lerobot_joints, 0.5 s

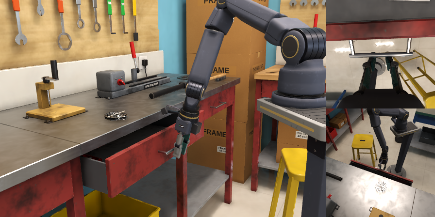R joints -9 63 31 123 53 -26 -76, 402 235 32, 18 19 -97, 71 -71 -1, 26. Camera -540 479 438, 95 -19 -25, -20 -98 -3
{"j1.pos": -9.0, "j2.pos": 63.3, "j3.pos": 30.8, "j4.pos": 122.5, "j5.pos": 52.6, "j6.pos": -26.5, "j7.pos": -76.5, "grip.pos": 28}

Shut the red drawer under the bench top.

{"j1.pos": -12.0, "j2.pos": 66.8, "j3.pos": 32.0, "j4.pos": 109.7, "j5.pos": 52.0, "j6.pos": -25.4, "j7.pos": -78.0, "grip.pos": 28}
